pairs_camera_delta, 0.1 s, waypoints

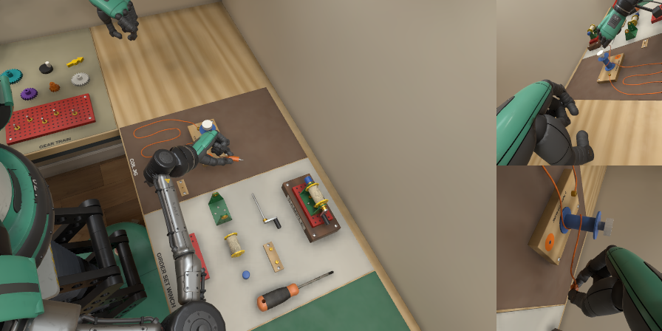R -51 -20 838, 76 31 57, -2 -86 50, 0, tips 17 41 124, 16 60 125, 7 45 63, -10 43 56, -22 42 51. L -342 -354 886, 17 59 79, -88 -28 40, 14, tips 18 -27 106, 17 -67 107, 6 -44 74, -10 -40 66, -22 -40 59. Base. Camera 785, 6 -49 -87

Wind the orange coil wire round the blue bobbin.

R: position x=+49 y=-70 z=+47 rotation rx=+0.0 ry=-0.4 rz=+0.3 grip=+1 thumb thumb_x=+2 thumb_y=+24 thumb_z=-12 index index_x=+4 index_y=-27 index_z=-13 middle middle_x=+0 middle_y=-1 middle_z=+0 ring ring_x=+0 ring_y=+0 ring_z=+1 little little_x=+1 little_y=-1 little_z=+1 | L: position x=+0 y=+0 z=+1 rotation rx=-0.1 ry=+0.0 rz=+0.1 grip=+1 thumb thumb_x=-1 thumb_y=+0 thumb_z=+1 index index_x=+0 index_y=+0 index_z=+1 middle middle_x=+0 middle_y=+0 middle_z=-1 ring ring_x=+0 ring_y=+0 ring_z=+0 little little_x=+1 little_y=+0 little_z=+0 | base forward=+0 left=+0 turn_left=+0.0
